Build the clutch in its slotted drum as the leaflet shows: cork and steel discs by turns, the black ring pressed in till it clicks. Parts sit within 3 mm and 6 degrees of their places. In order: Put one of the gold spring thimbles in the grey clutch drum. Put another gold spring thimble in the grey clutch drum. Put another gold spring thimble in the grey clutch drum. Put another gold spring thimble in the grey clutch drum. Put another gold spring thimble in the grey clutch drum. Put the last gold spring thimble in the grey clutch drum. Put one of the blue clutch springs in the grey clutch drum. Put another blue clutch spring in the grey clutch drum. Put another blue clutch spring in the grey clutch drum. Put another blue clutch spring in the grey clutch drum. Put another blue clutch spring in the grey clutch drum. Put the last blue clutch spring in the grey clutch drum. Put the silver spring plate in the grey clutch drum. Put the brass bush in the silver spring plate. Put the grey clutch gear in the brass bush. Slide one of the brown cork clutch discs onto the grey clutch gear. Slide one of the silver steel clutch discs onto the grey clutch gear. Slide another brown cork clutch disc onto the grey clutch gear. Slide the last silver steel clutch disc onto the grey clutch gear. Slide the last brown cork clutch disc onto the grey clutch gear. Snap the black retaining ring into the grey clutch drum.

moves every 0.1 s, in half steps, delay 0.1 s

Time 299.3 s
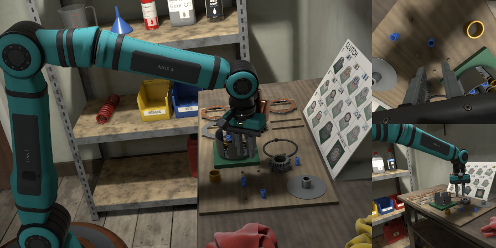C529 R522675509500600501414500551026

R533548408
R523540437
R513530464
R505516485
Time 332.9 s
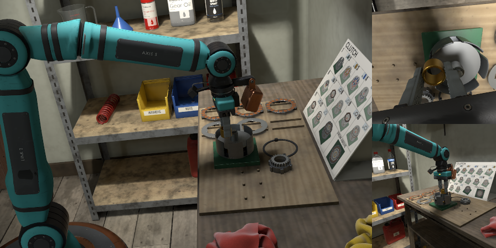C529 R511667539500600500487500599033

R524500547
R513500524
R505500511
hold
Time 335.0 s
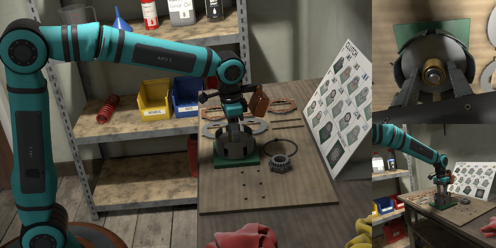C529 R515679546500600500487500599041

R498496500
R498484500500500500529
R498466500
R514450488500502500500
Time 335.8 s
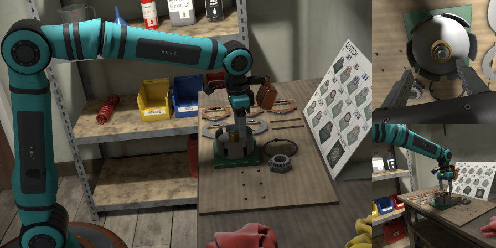C529 R524670539500600500493500600070

R614542414498522500500
R601554424498520498500
R581558439498516498500
R553550459500510498500
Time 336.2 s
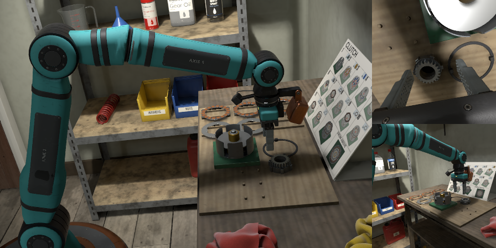C529 R542679526499600500505500600070

R529536477
R511520489
hold
hold
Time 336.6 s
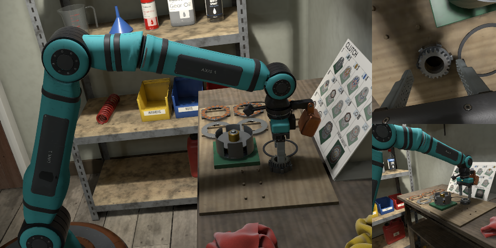C529 R546684523500600500507500600070

hold
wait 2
R498514500
R498528500
R498536500
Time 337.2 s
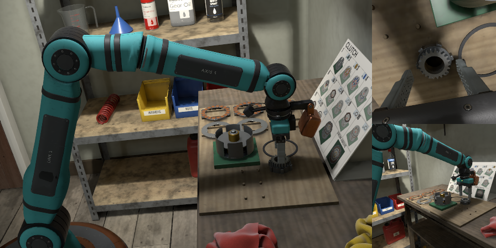C529 R546685523500600500507500600070

R500530502
R500516502
R498508502500500500479
hold
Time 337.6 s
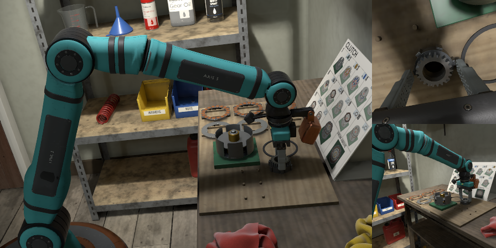C529 R546690523500600500507500600070

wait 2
R498494500
R498478500500494500500
R496456500500486500500
R492428504500470500500
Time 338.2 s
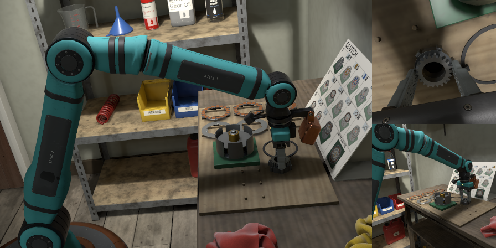C529 R546689523500600500505500600055

R486412509500452498500
R476410518500436498500
R466418523500426500500
R458428531500422500500
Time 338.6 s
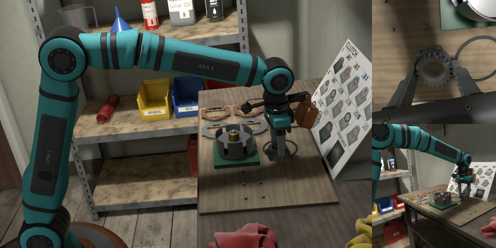C529 R543677525500600500477500597055

R452442534500420500500
R447454538500420500500
R442464541500420500500
R439472545500420500500
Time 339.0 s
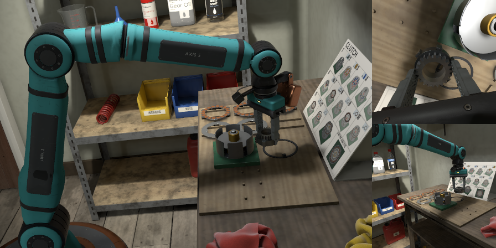C529 R536668530500600500436501577055

R438480546501420501500
R432484549501420502500
R429490549501422502500
R431492550500432500500
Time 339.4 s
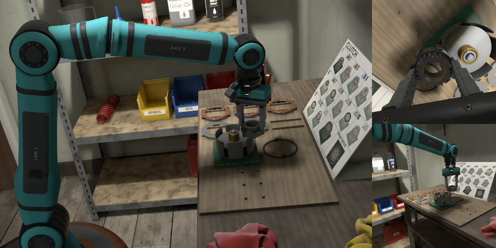C529 R525665538500600500408500539055

R437494544500446500500
R453496534500464500500
R469496521500478500500
R483496510
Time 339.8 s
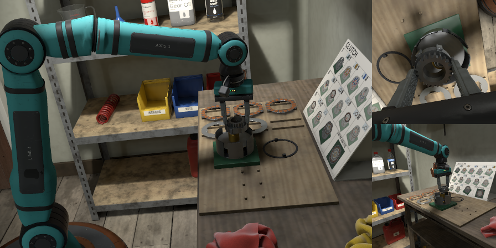C529 R516665545500600500401501511055

hold
hold
hold
hold
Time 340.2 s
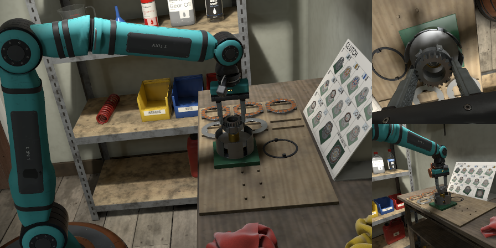C529 R514665546500600500400500507055

R500510500
R498522502
R498530502
R498526502
R498526500
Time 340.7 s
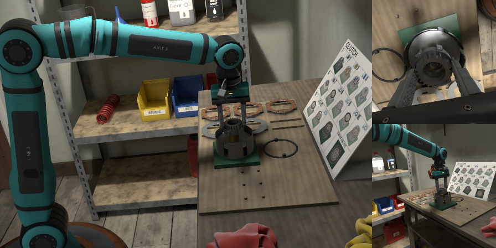C529 R514669546500600500400500507055

R498530498
R498528498
R498522498
R498512500
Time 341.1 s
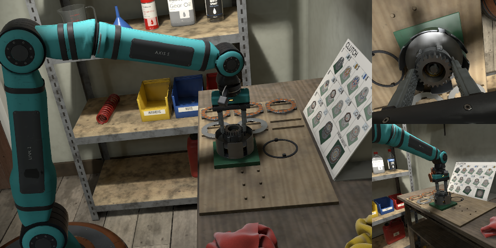C529 R514674546500600500400500507055

hold
hold
R498500500500500500510
R498500500500500500508
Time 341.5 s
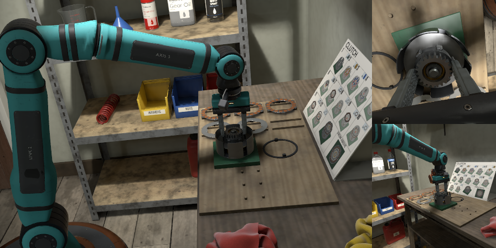C529 R514676546500600500400500507055

hold
hold
R498494500
R498478506
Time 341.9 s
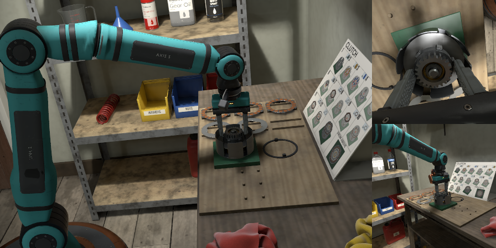C529 R514676546500600500400500507063

R495460518
R490460553
R482474589500498500500
R478502624
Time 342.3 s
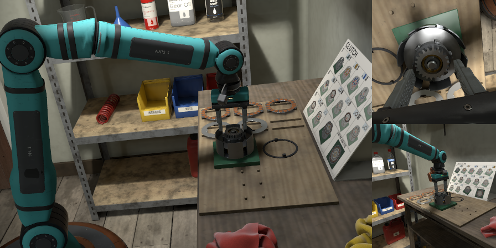C529 R514671551500600500400500507063

R475526642500496500482
R473544650
R471552650502496500500
R470554650502496500500
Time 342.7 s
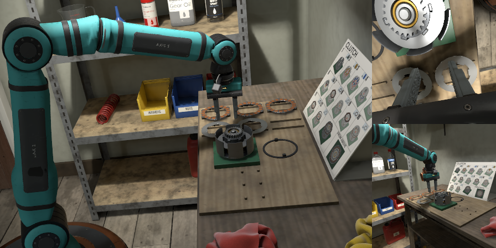C529 R510675574500600499400500505045

R471554650
R472552649502496500500
R473548647
R476538629
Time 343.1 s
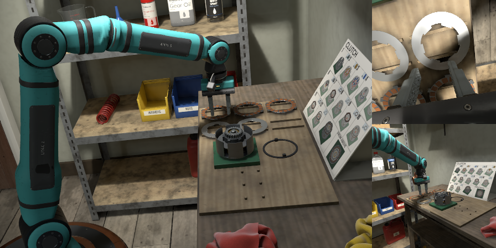C529 R506683596500600499400500503045

R479524607
R486512572
R491504544
hold
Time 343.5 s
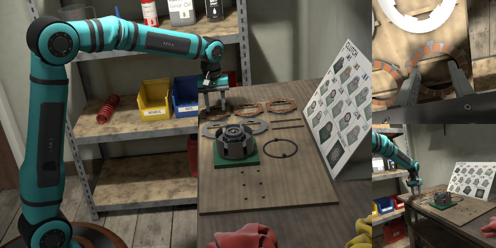C529 R502689617500600499400500502045

hold
hold
hold
R498498498500498500500
hold
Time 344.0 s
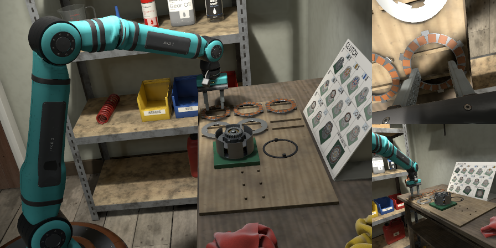C529 R502689618500600500400500502045

R500508500
R500520500
R500526500
R498522498
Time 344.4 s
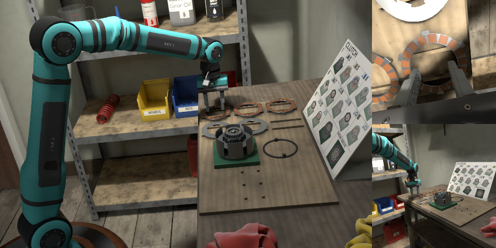C529 R502691618500600500400500501045

R498512498
hold
hold
R500498498500500500516
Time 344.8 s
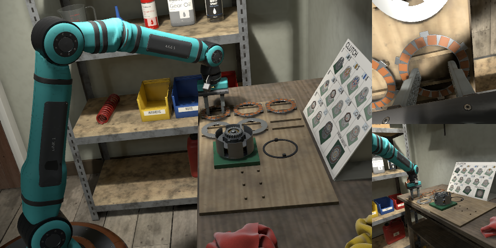C529 R502694618500600500400500501045

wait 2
R498498498
R498494496
R500478492500502500500
R502458480500504500500
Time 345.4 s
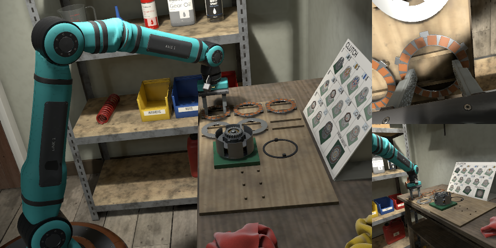C529 R502694618500600500400500501058

R507438450500510500500
R512430418500516500500
R518430383502524500500
R522434362500528500500
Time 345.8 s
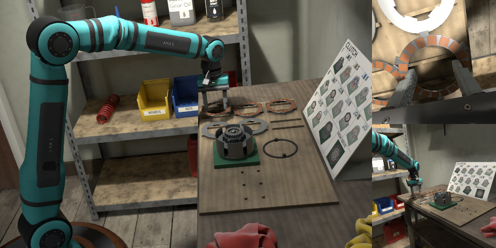C529 R504684610500600500400500508058

R524440351500534500500
R525446347498536500500
R526454345500538500500
R525460341500538500500
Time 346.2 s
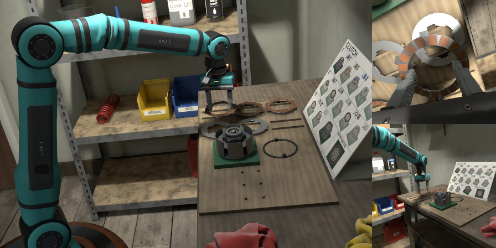C529 R508675586500600500404500527058

R526466339499536498500
R525474342497532499500
R521484362497524499500
R517494387498518501500
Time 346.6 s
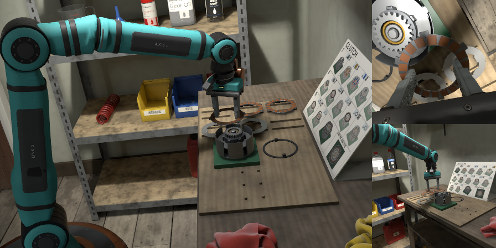C529 R512670559500600501411500546058

R512498424
R508500452497506499500
R503500477
hold
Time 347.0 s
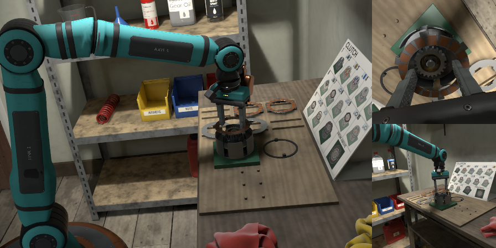C529 R514670546500600500414500551058

hold
R498498501500500500500
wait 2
R500508500
R500518500
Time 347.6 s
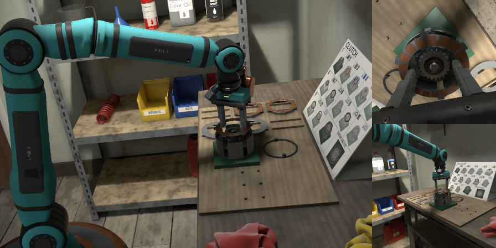C529 R514670546500600500414500551058

R500524500
R498522501
R497518499
R497514499
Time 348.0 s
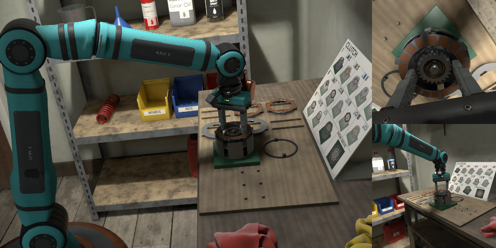C529 R515674546500600500414500551058

R497510499
hold
hold
hold
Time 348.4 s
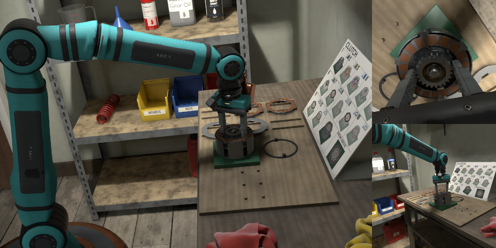C529 R515676546500600500414500551058

R500498500500500500497
hold
hold
hold
